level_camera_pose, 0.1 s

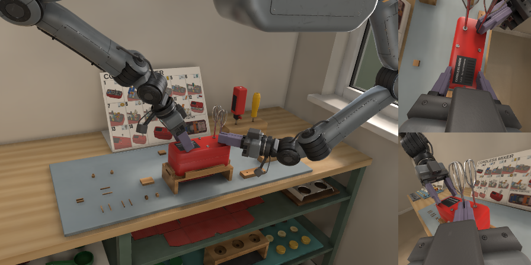R 110 474 942, -96 -1 29, 29 0 96, 4. L -12 478 906, 44 87 23, 46 0 -89, 60. Base. Camera 642, 3 44 90, 100 -7 0
R527619485404499529529500596004 L497620476544587523546500411060 B500500500

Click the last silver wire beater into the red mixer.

R528619485404500529529500596017 L497620477544587523546500411060
